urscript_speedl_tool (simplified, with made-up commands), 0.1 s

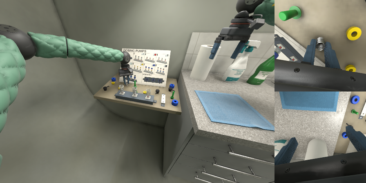R 439 127 486, 0 100 0, -100 0 -8, 110. L -93 397 690, 0 100 0, -94 0 -34, 20. Camera 428, 0 58 81, 100 0 0

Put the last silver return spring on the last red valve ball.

right: speedl(in_tool([0.000, 0.000, 0.000, 0.00, 0.00, 0.00]), a=5)
right: rq_move(0)
left: speedl(in_tool([0.072, -0.026, -0.117, 0.00, 0.00, 0.00]), a=5)
left: rq_move(215)
